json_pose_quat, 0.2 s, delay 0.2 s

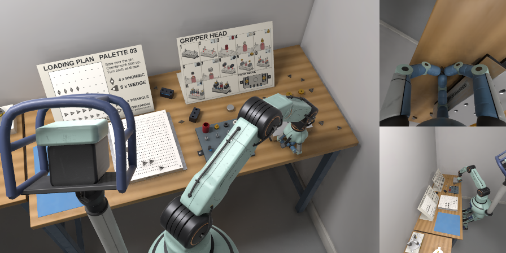R 253 -541 -4, 0 -1 -100, 100 0 0, 8, tips 0 -14 131, 11 6 131, -9 5 132. Base. Camera -429 115 1409, 53 -17 -83, -31 -95 -1
{"arm": {"position": [0.253, -0.541, -0.004], "rotation": [0.003, 0.707, 0.707, -0.002], "gripper": 0.008, "thumb": [0.000, -0.014, 0.131], "index": [0.011, 0.006, 0.131], "middle": [-0.009, 0.005, 0.132]}, "base": [0.000, 0.000, 0.000]}

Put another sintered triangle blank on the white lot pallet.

{"arm": {"position": [0.253, -0.541, 0.002], "gripper": 0.000, "thumb": [0.000, -0.012, 0.131], "index": [0.008, 0.004, 0.130], "middle": [-0.006, 0.004, 0.130]}}
